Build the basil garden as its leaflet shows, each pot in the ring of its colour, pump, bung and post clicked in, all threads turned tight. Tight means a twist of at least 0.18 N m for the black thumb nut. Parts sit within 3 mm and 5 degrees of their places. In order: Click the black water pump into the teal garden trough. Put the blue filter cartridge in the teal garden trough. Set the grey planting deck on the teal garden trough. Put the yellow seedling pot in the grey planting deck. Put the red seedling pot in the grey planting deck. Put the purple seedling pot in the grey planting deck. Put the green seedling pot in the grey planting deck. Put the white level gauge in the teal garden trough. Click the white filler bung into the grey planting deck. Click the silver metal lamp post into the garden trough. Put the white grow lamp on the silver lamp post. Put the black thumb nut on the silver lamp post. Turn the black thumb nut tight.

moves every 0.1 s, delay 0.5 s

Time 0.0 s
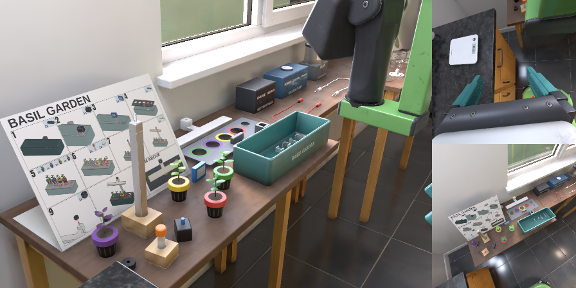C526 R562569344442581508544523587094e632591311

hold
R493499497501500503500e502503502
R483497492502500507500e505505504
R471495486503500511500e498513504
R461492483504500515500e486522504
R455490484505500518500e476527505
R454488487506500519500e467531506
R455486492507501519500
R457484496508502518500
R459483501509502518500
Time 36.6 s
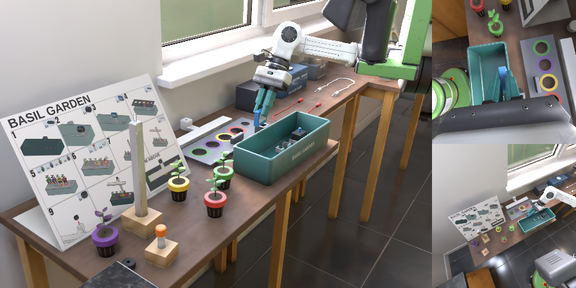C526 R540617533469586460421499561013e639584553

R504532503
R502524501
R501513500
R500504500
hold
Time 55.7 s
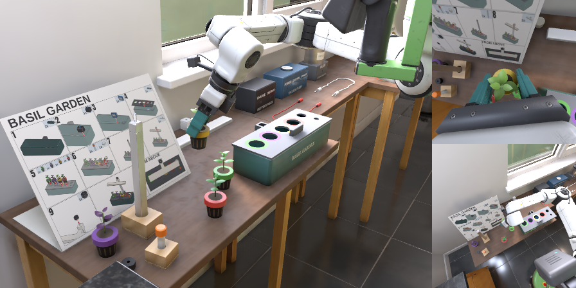C526 R495609491456589515533500594052e574558549

R543501536500509499500
R543502536500508500500
R544502536500507500500
R544502536500506499500
R542504534500506499500
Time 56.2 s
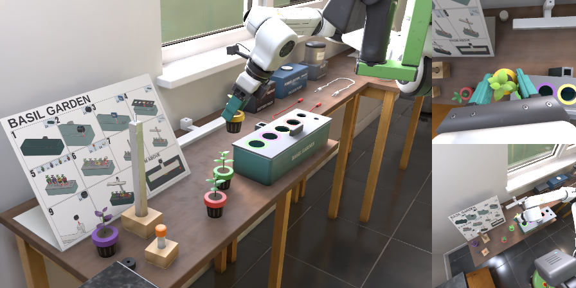C526 R518607510459588521547501588052e603558558

R537508531500506500500
R531512526500505500500
R520517516501503500500
R509518507
R502512502
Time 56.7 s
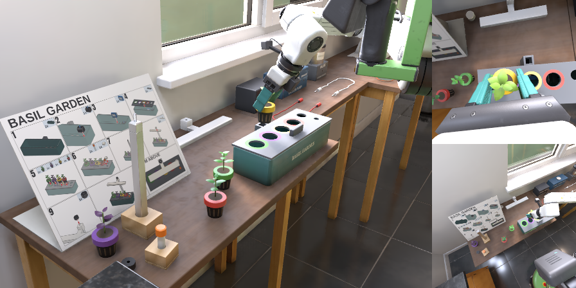C526 R538608528462589526557500582052e630559557

R501504500
hold
hold
hold
hold
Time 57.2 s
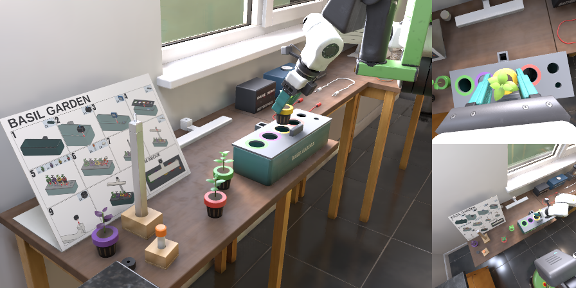C526 R552616539464588529563500578052e650566551

hold
R499505500
R499512500
R499515500
R500514499
R500513500
R500514500
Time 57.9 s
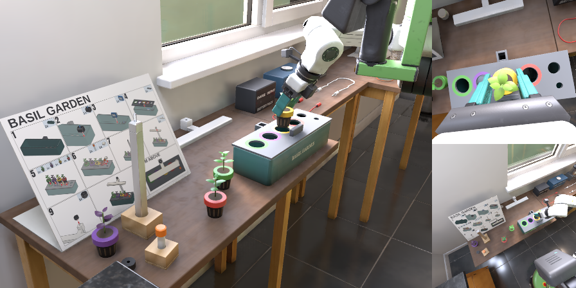C526 R552617539464589529563500578052e650567551

R500514500
R500512499
R500507500
hold
hold
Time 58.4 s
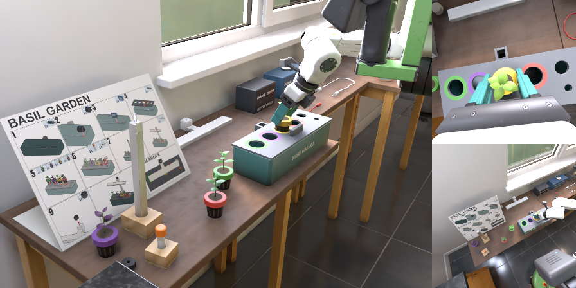C526 R552624539464588529563500578052e650571551

hold
hold
hold
R500500501
hold
hold
R500500500500500500511
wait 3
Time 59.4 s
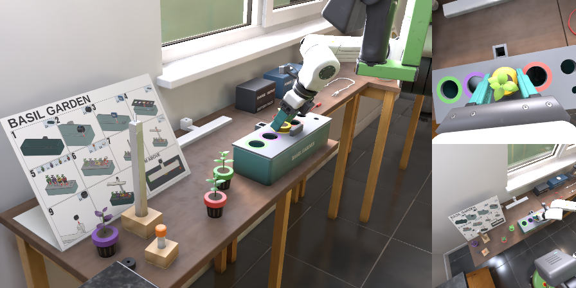C526 R552629539464589529563500578052e650574551

hold
R500500500
R502494499
R504484497
R506474494
R507468493
R505466489
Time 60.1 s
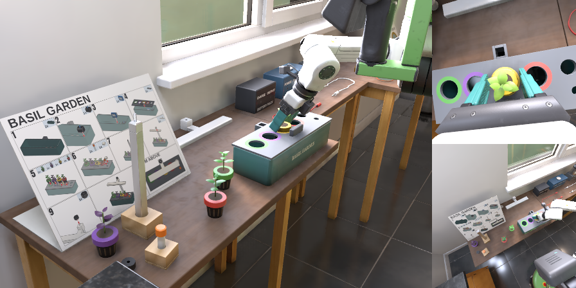C526 R552629539464589529563500578063e650574551

R499468482499498499500
R489474473499496497500
R478482464498493496500
R471489458498492496509
R469493456498493496500
